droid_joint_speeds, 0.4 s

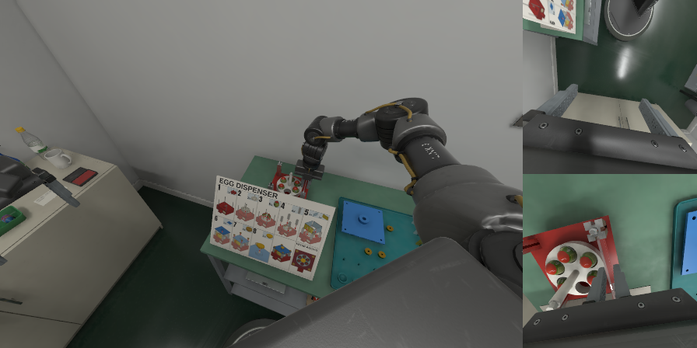R joints 85 42 -117 74 -60 5 -14, 558 -419 121, 0 0 -100, -67 -74 0, 14. L joints 139 39 -122 124 -70 31 -145, 430 280 461, 0 0 -100, -71 71 0, 110. Torso joints 919. Base. Camera 124 -30 775, 63 -26 -73, -38 -93 0

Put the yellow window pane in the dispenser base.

[0.03, 0.01, 0.01, 0.03, -0.03, 0.00, 0.01, 0.87, 0.00, 0.00, 0.00, 0.00, 0.00, 0.00, 0.00, 0.00, 0.000, 0.000, 0.000, 0.000]
